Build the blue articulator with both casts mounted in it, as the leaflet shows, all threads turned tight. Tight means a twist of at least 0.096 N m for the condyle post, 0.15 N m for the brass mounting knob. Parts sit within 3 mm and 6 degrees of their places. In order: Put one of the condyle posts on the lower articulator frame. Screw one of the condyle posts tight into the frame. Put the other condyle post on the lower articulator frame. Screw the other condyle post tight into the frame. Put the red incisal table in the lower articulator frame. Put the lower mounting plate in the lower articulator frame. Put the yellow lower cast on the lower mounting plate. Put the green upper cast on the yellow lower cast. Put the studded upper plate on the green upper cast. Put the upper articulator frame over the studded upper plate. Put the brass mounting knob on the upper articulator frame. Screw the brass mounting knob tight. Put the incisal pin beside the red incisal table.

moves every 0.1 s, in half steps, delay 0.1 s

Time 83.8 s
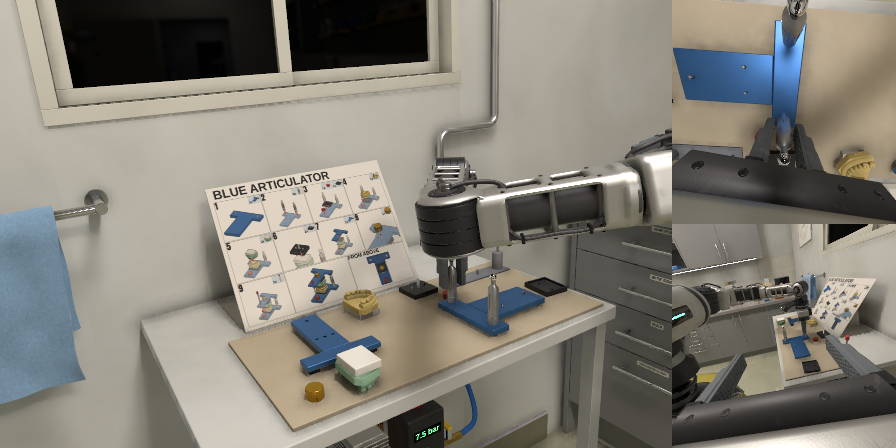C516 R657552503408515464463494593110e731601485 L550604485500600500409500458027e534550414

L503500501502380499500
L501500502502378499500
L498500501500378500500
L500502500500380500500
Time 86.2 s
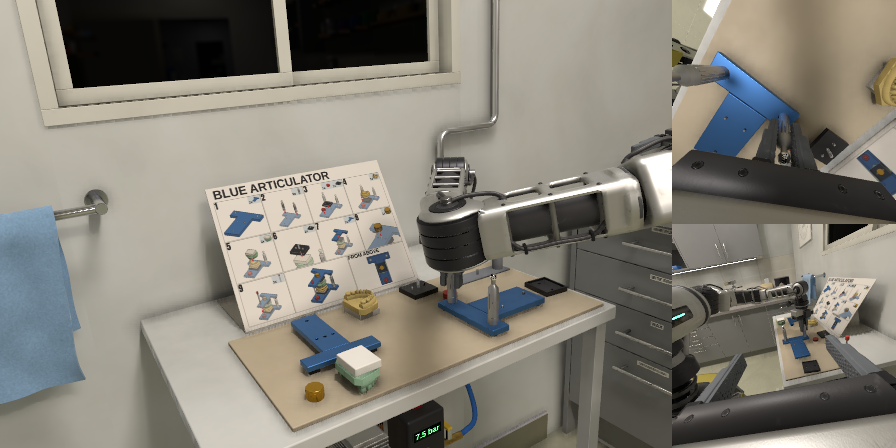C516 R657552503408515464463494593110e731601485 L549604485499600500414499551017e535555414

hold
L500500500500508500500
L500500500500548500500
L500500500500592500500
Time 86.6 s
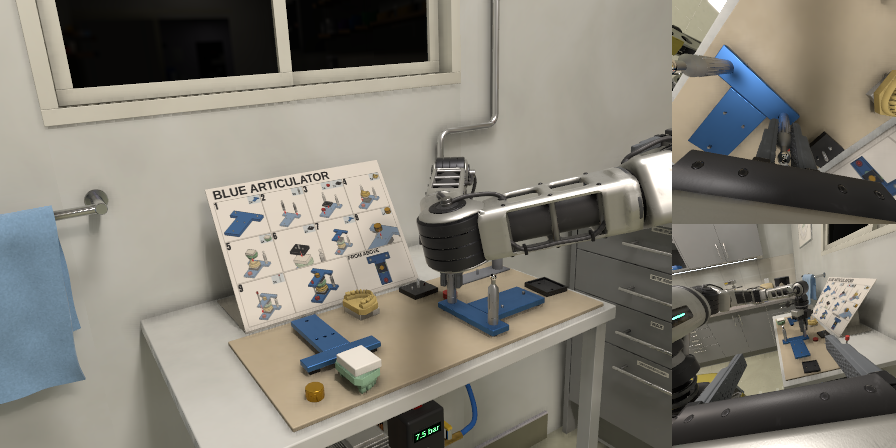C516 R657552503408515464463494593110e731601485 L549604485499600500416499555017e535555415

L500500500500614500500e499490503
L501500502500618500500
L501500502500618500500
L501500502498618501500
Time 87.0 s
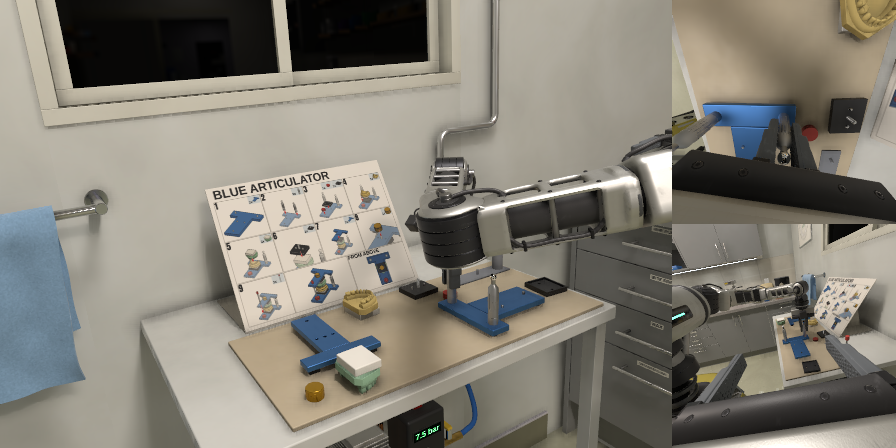C516 R657552503408515464463494593110e731600485 L549604485500600501495499600017e534553414

L501500502498618501500
L501500502500618500500
L501500502500618500500
L501500502498618501500
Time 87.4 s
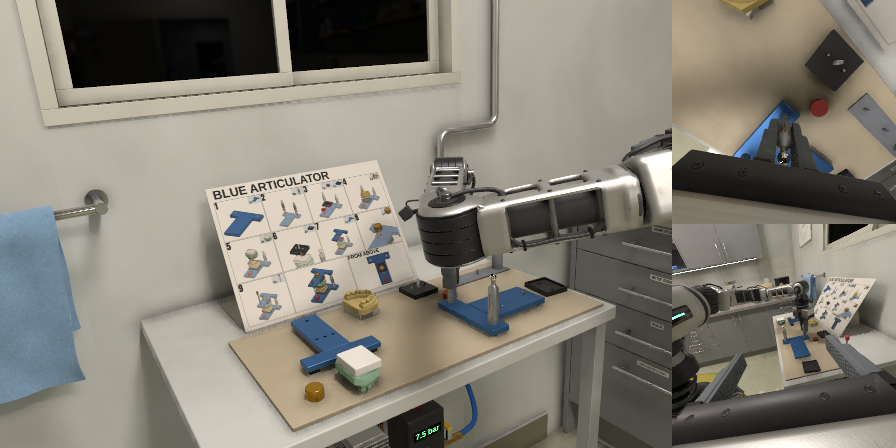C516 R657552503408515464463494593110e731600485 L549604486500600500573500568017e534553415

L503500501500616500500
L502500499501616502500
L502500499499618503500e498490501
L502500499498618501500
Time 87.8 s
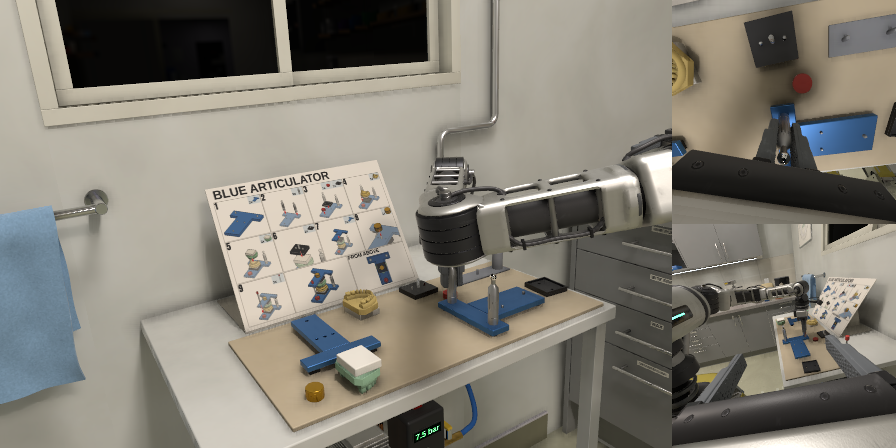C516 R657552503408515464463494593110e731600485 L550604486500600500600500500017e534553415

L502500499500618500500
L502500499500618500500
L502500499499618503500
L502500499499618503500
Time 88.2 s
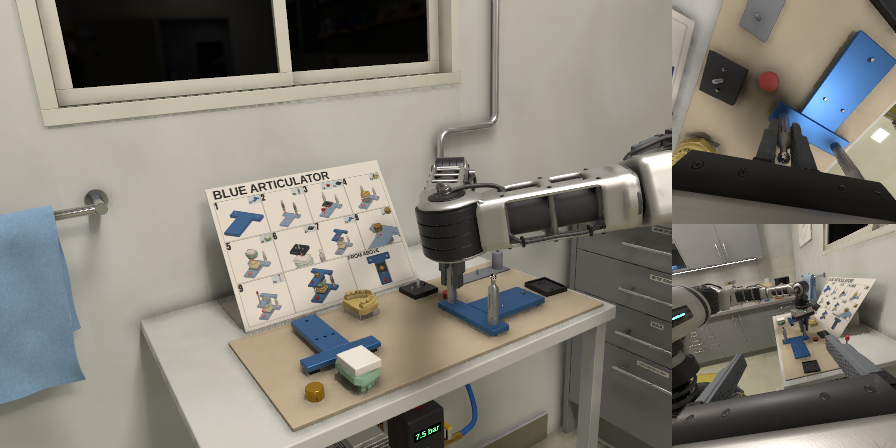C516 R657552503408515464463494593110e731601485 L550604486500600500555500417017e534551415

L502500499499618503500
L499500498500618500500
L499500498500618500500
L499500498499618503500
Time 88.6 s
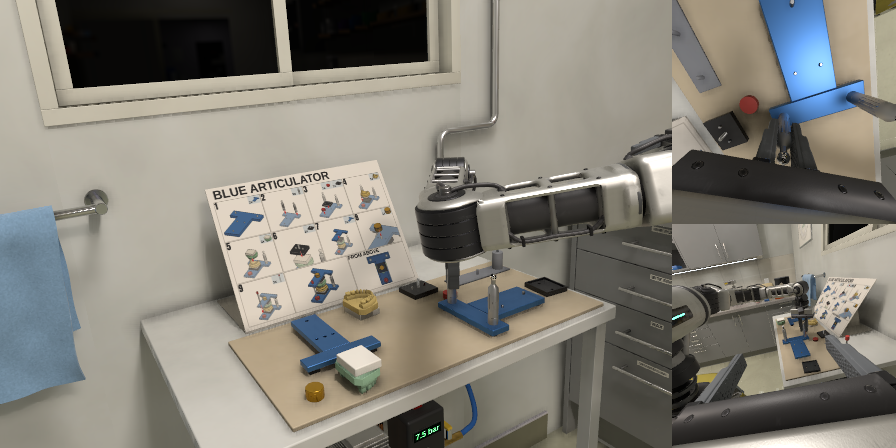C516 R657552503408515464463494593110e731601485 L550604485500600500472500404017e534551415

L499500498499618503500e498490497
L499500498501618502500
L500500500498616501500
L500500500499612503500
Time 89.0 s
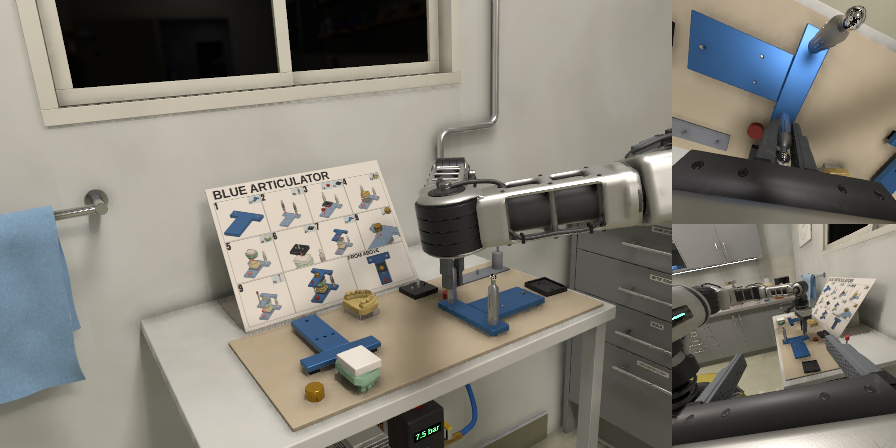C516 R657552503408515464463494593110e731601485 L550604485500600500408500460017e534550414

L500500500501586502500
L500500500500554500510
L500500500500524500500
hold
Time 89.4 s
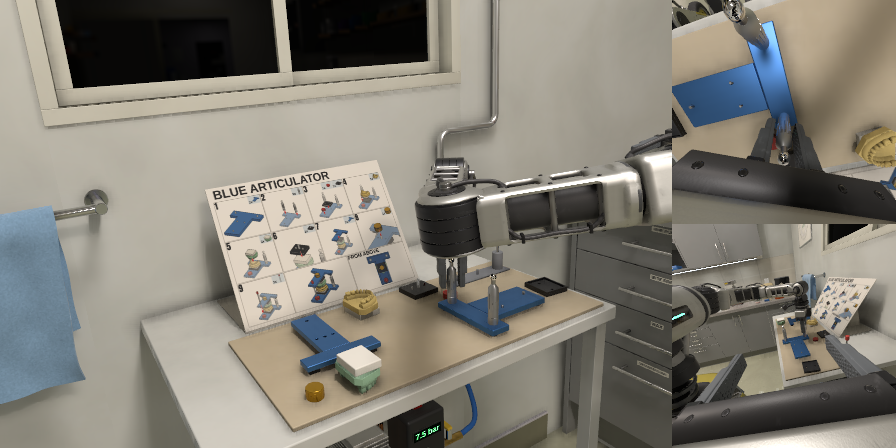C516 R657552503408515464463494593110e731601485 L550604485500600500400500503027e534550414

hold
L500500500501500502500
hold
hold
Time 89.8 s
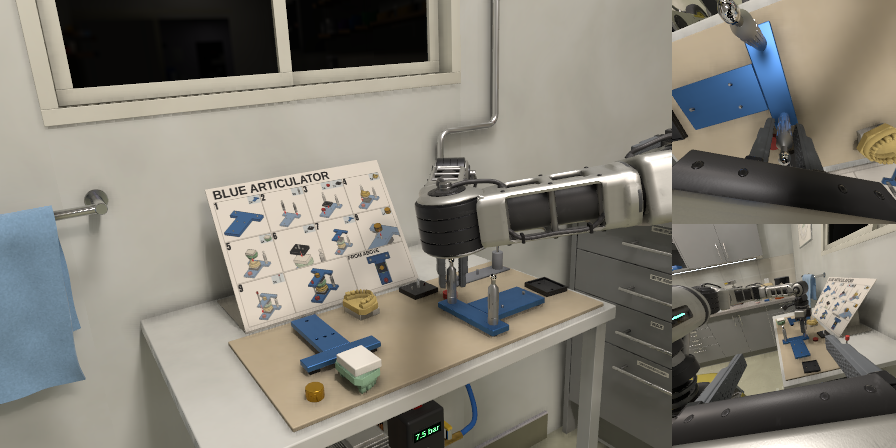C516 R657552503408515464463494593110e731601485 L550604485499600501400499504027e534550414

hold
L500500500500450500500
L500500500500402500500
L501500502500382500500
L501500502502380499500
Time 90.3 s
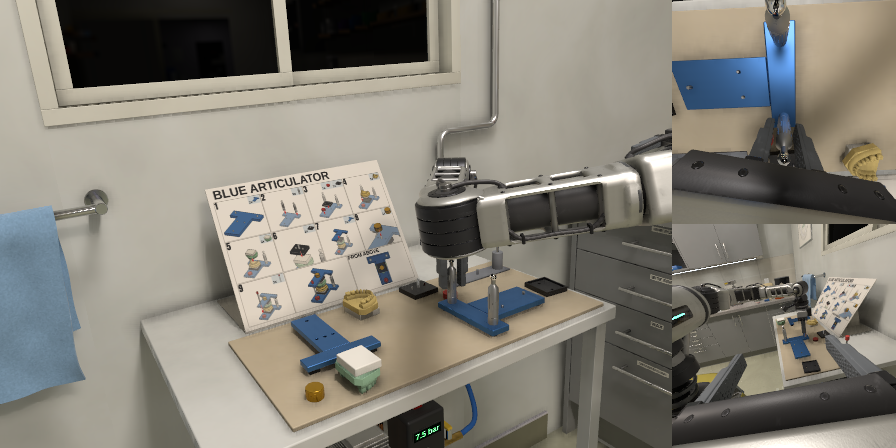C516 R657552503408515464463494593110e731601485 L550604485499600500405499469027e534550414

L501500502502378499500
L500500500502378499500e500498500
L501500502502380499500
L501500502502380499500
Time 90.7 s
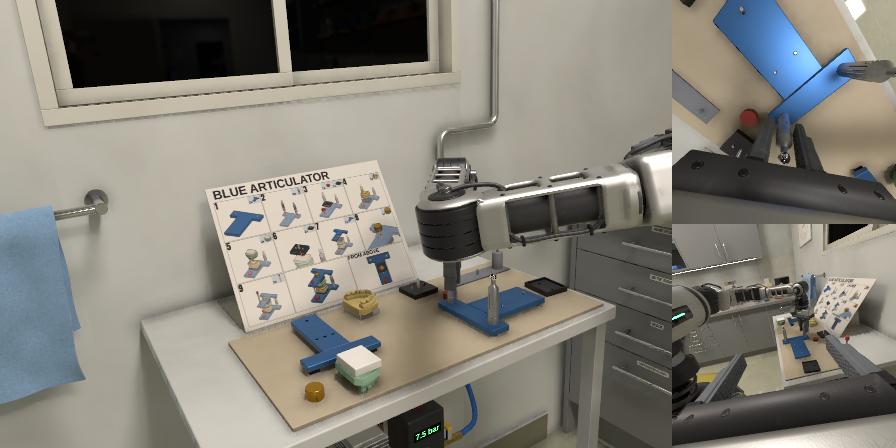C516 R657552503408515464463494593110e731600485 L550604485499600501475501403027e534551415

L500502500499380498500
L498500501499380498500
L499500503502380499500
L500500500501378502500
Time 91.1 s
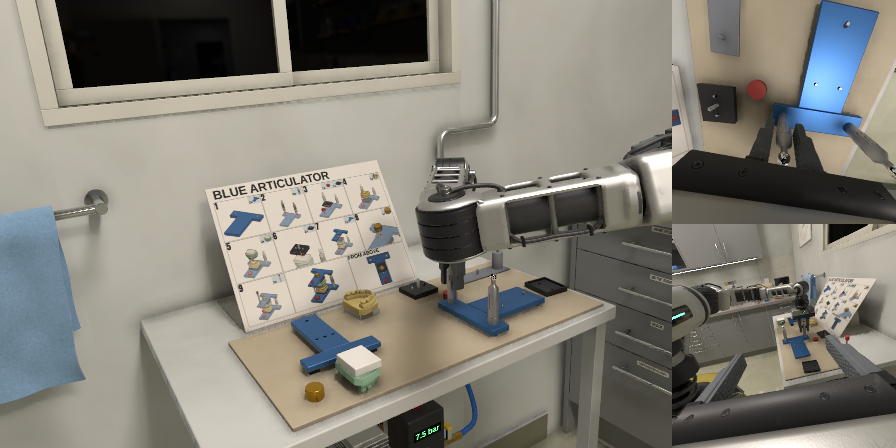C516 R657552503408515464463494593110e731600485 L550604486500600500559500420027e534552415

L500500500500378500500e499498498
L498500501502380499500
L498500501502380499500
L499500498500380500500
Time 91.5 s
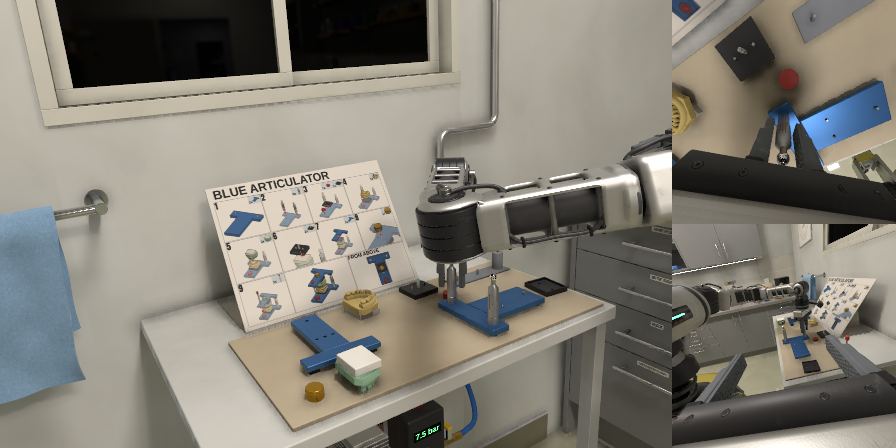C516 R657552503408515464463494593110e731601485 L550604486500600501599500485027e534552415

L499500498500380500500
L498500501500380500500
L497500499500380500500
L499500498500378500500
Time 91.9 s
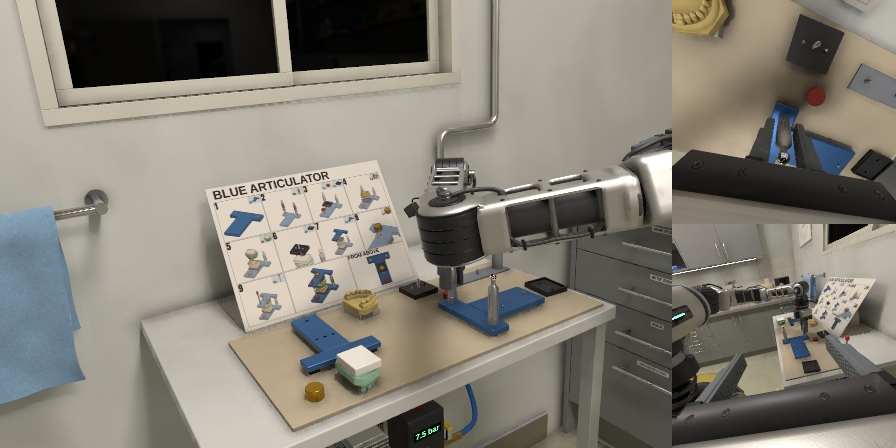C516 R657552503408515464463494593110e731601485 L549604486500600500566500575027e534553415

L501500497500378500500e499496498
L502500499502380499500
L500500500502380499500
L499500498500380500500
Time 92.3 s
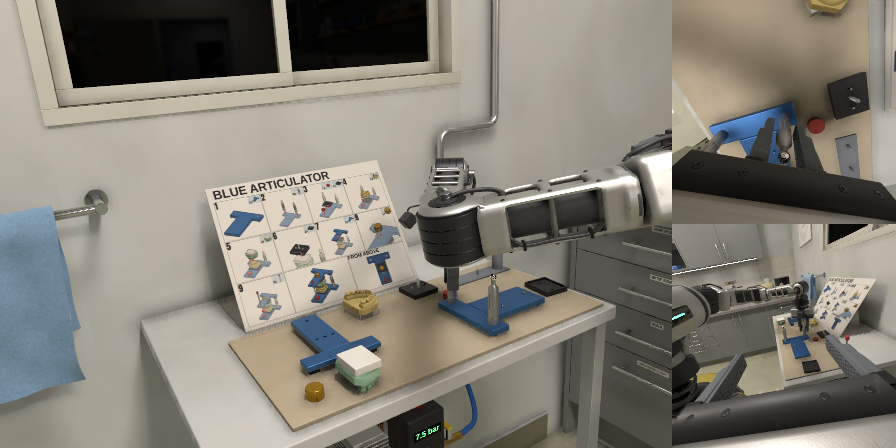C516 R657552503408515464463494593110e731601485 L549604485500600501494499600027e534553414

L499500498500380500500
L502500499500388500473
L502500499500428500500
hold
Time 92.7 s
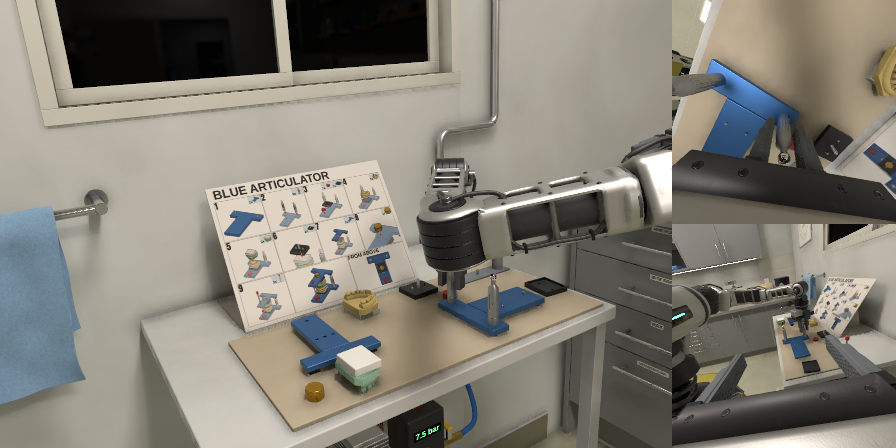C516 R657552503408515464463494593110e731601485 L549604485499600500416499554017e535554414

L500500500500496500500
L500500500500508500500
L501500502500548500500
L501500502500592500500
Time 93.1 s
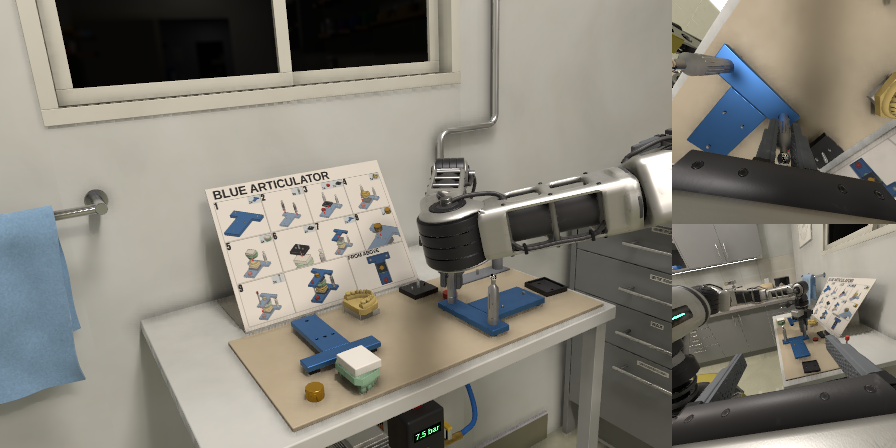C516 R657552503408515464463494593110e731601485 L549604485499600500414499551017e535555414

L501500502500614500500
L501500502500618500500
L501500502500618500500
L501500502498618501500e498490501
